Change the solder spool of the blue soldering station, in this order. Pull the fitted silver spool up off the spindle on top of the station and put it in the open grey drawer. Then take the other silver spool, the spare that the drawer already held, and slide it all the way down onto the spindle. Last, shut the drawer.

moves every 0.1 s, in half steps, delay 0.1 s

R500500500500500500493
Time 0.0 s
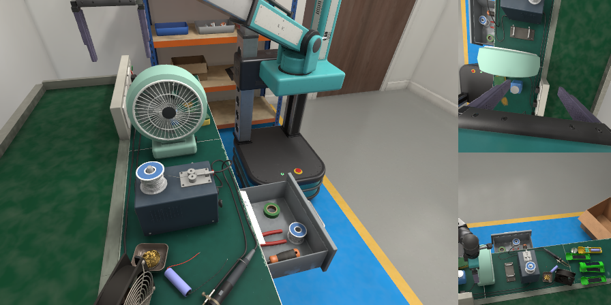C540 R427566430500600500403500476128e444506445

R502500493498504501500
R506498485496508501477
R513496471493516501500
R515496459488524502472
R519498448487528503500
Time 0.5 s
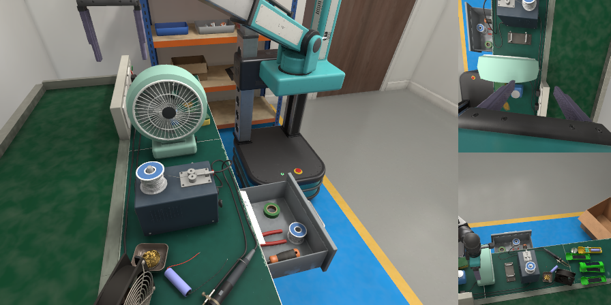C540 R429565426499600496401499485095e446506444

R523500440485532504500
R525504433484534506500
R527508426483534504500
R529516422484532503500
R532522416484532503500
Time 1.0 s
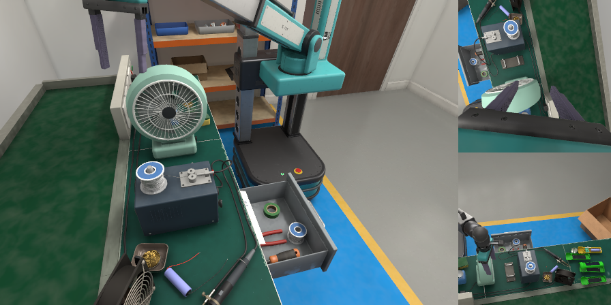C540 R435567408492598483401495516086e456508437

R532528411484532506500
R536532408484532506500
R537538407485530504500
R536542408487528503500
R536544408487526503500
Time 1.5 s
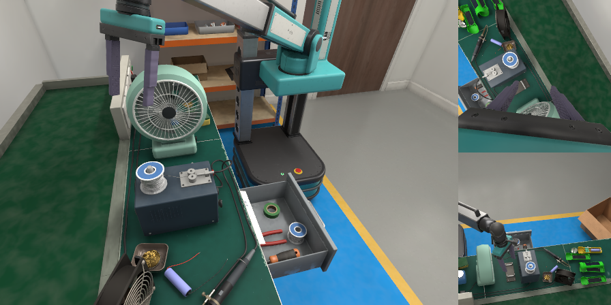C540 R444576384482595474411495545086e470517422

R534544409487524503500
R535544414488522502500
R530540420488520502500
R524534436491516502500
R519524453494512502500
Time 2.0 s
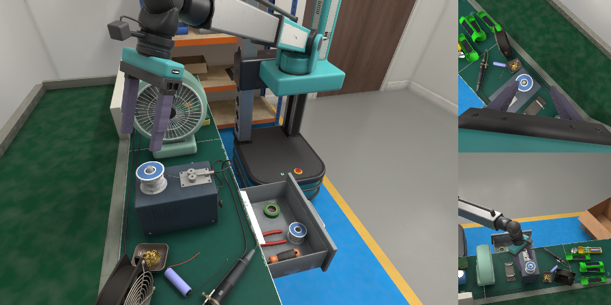C540 R453587361474592469422499563086e483529404

R513514471496508501500
hold
R502500499
hold
hold
hold
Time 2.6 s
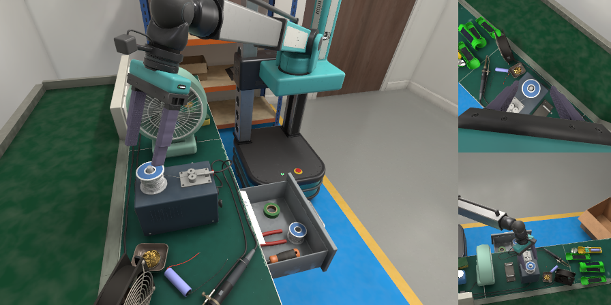C540 R455590356472591469425500567086e487533399

R505514493
R508532488
R504554486
R495564488
R494558492
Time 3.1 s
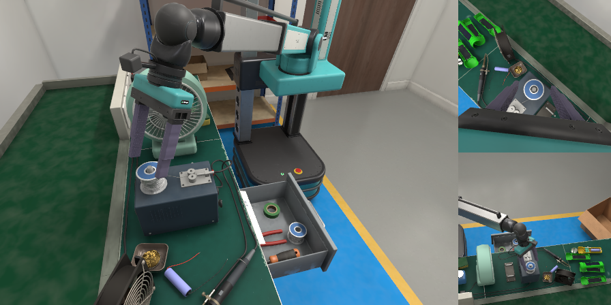C540 R456600354472591469425500567086e488542397

R497544497500500500460
R499524498500500500460
R500508500500500500460
hold
R500500500500500500460
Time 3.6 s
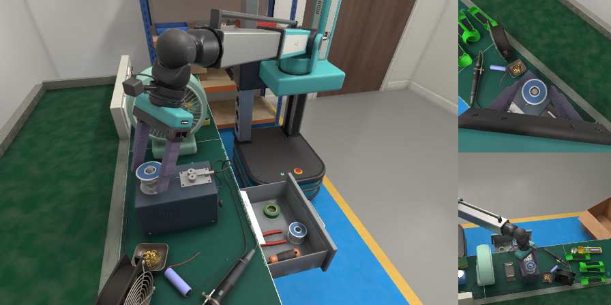C540 R455606353472591469425500567071e487548396

R500500500500500500460
R500500500500500500490
R500500500500500500490
R500500500500500500490
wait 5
R500480500
R500460500
R500434500
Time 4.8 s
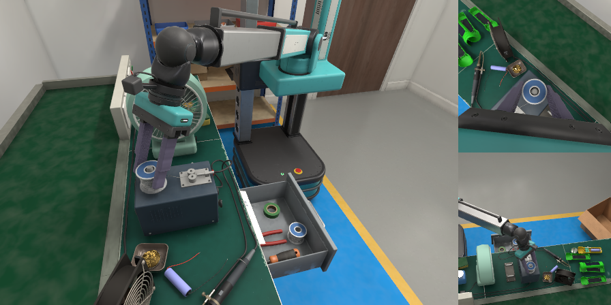C540 R455602353472591469425500567060e487544396

R500422500
R500434500
R500452500
R501476502
hold
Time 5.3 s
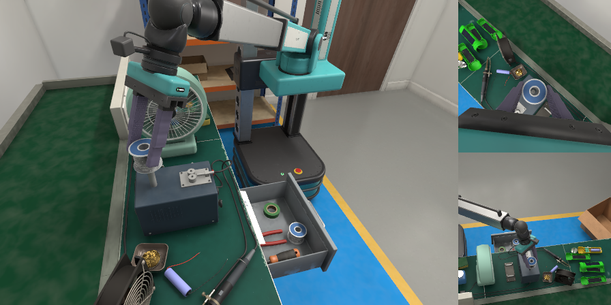C540 R455589353472591469425500567060e487533396

R502496499
hold
R500496500
hold
R508498506
R526500515500504500500
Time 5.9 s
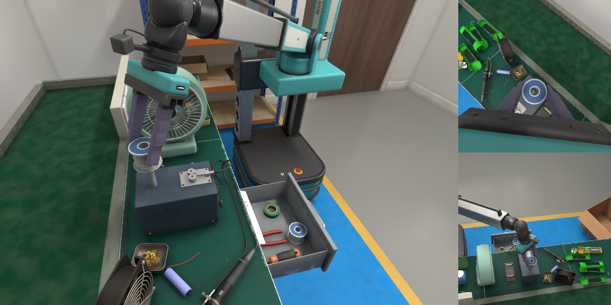C540 R455589353472591469425500567060e488532396

R547500526498508501500
R569504536498510501500
R582506546500512500500
R592508551502512499500
R593508553502514499500
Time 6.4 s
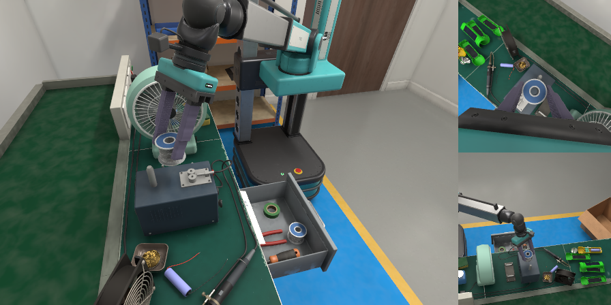C540 R472590362469590470431500573060e507535406

R596510553502514499500
R596512553500514500500
R596514553500514500500
R595522551500514500500
R591530550502514499500
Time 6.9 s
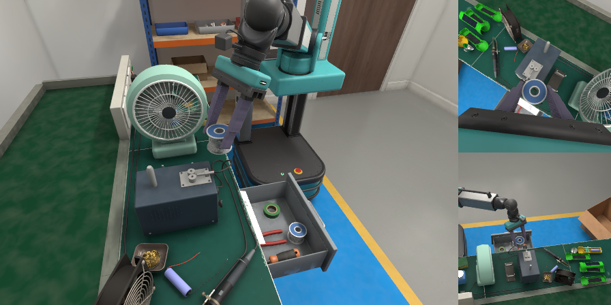C540 R495594375465590474440500580060e527538415

R588540549500514497500
R582550546500516497500
R577562543500516500500
R569572539500514500500
R559582534502514499500
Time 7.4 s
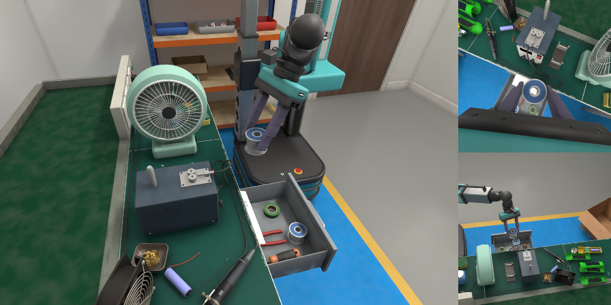C540 R520608389462590480453500588060e553554427

R547590529502514499500
R538596523502512499500
R528600518500512500500
R519604513499510498500
R512606508499510498500
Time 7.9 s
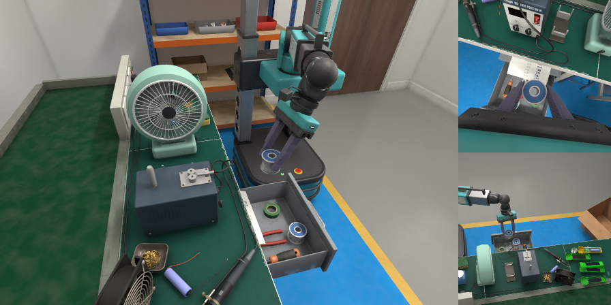C540 R529632395460590485464500593060e561572430

R504604505502508499500
R498604501502508499500
R496606501500508500500
R496606501500508500500
R494604499500506500500
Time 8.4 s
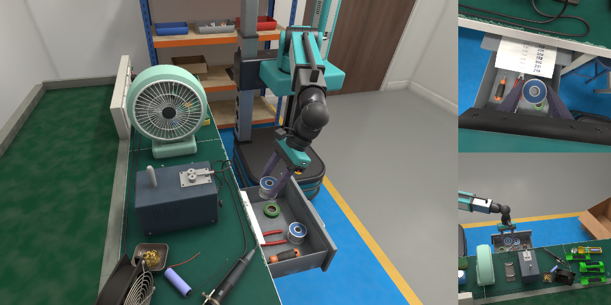C540 R530661396459590488472500596060e562596429

R493604498500506500500
R494600499
R494594499499502498500
R494580499
R496558501
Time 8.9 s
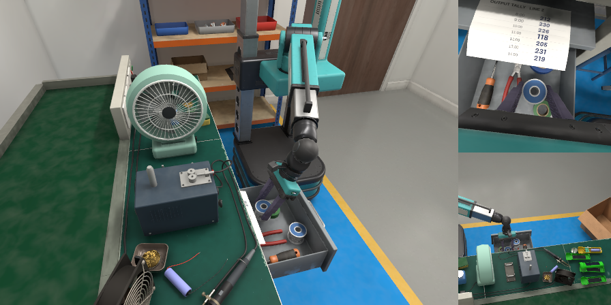C540 R528690396459590490476500597060e561620427

R497538500
R500524500
R500516500
hold
hold
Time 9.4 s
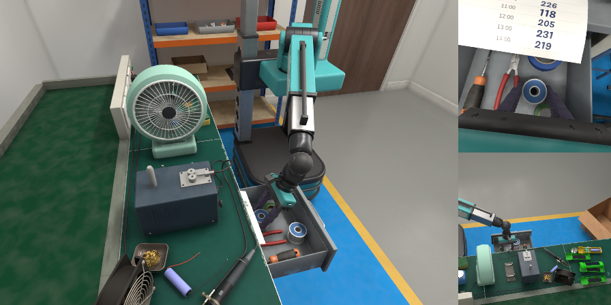C540 R527700396459591490476500597060e560630426

R500504500500500500516
hold
hold
hold
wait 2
R501490502
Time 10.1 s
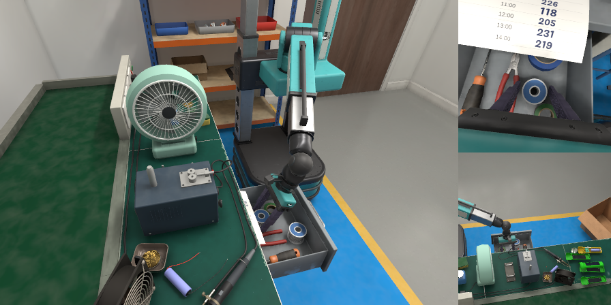C540 R527701396459591490476500597076e560630426

R503474500502500496500
R507450499502500490500
R513428500503500485500
R525432495505500478503
R540462485509500470500
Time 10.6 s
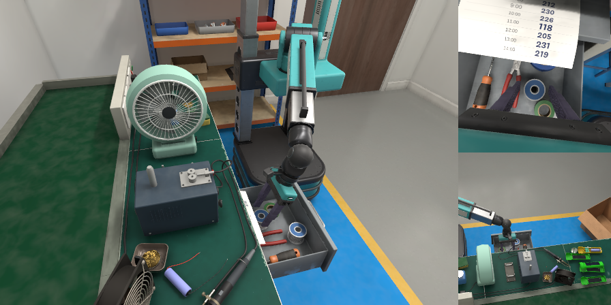C540 R529691396465593491476500597076e558620426

R550486479509500464505
R553496477509500461500
R555498475509500461503
R555500475511500463500
R556498477509500464500
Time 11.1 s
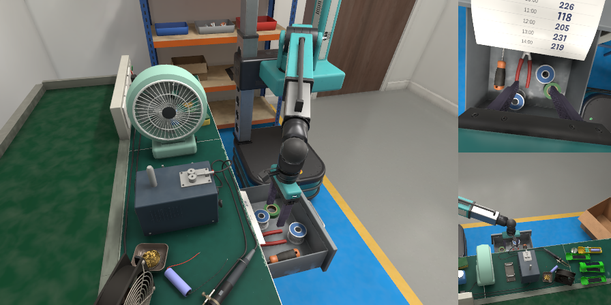C540 R542686391496600499476500597084e550612415

R555496478508500462500
R552494478508502462500
R547494479509502464500
R543496483507500471500
R531498487505500478500
